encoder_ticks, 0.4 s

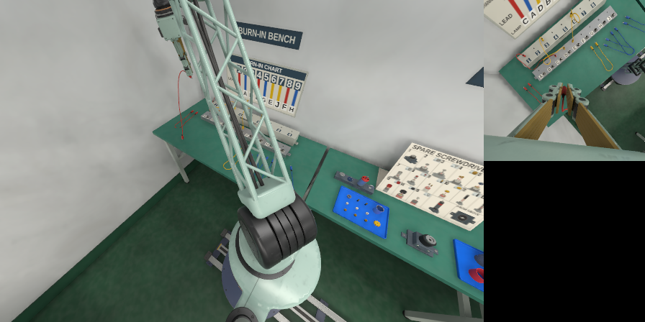R joints 28 43 65 -9 75 -68, 819 -484 1264, -11 -11 -99, -67 74 -1, 12. Torso joints 224. Base. Camera 23 148 1648, 36 -52 -78, -82 -57 0
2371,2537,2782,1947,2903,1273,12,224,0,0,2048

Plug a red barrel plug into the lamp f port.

2401,2496,2855,1954,2877,1293,0,224,0,0,2048
